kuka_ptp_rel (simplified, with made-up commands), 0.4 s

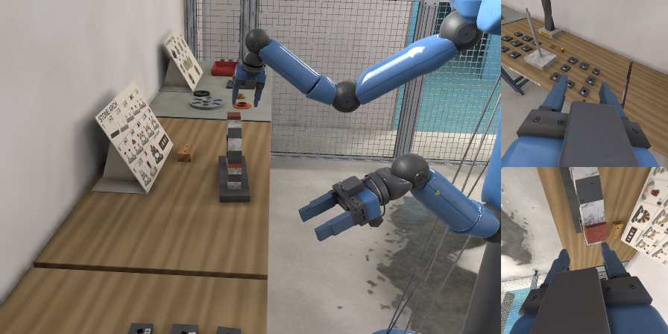R joints 6 48 77 -18 -113 -112, 688 -341 298, 16 -30 -94, 98 15 12, 62. L joints 22 -8 136 0 -60 0, 511 391 291, 86 35 -37, 38 -93 0, 62. Torso joints 757. Base. Camera 612 1211 796, 3 -90 -43, -100 -5 3

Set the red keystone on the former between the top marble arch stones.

R: PTP_REL {A1 0.60, A2 -14.45, A3 26.91, A4 -2.87, A5 -0.24, A6 -5.47}
L: PTP_REL {A1 0.04, A2 0.04, A3 -0.09, A4 0.04, A5 0.03, A6 -0.03}
